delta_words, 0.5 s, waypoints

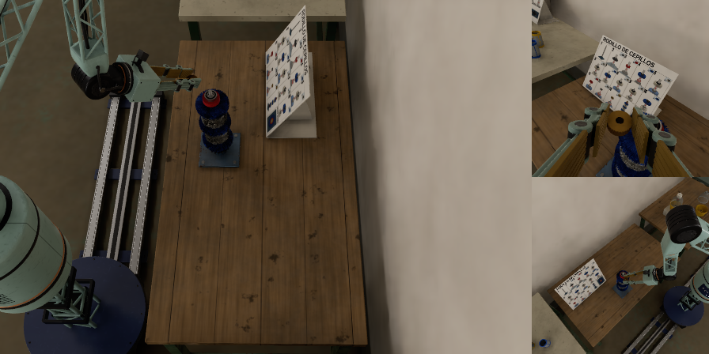R -256 1319 1058, 64 60 48, 60 -1 -80, 36. Base. Camera 1712, -1 88 47, 100 1 0

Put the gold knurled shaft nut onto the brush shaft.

R right 59 up 9 near 33 tipaway 1 ccw 3 close 10 B500500500
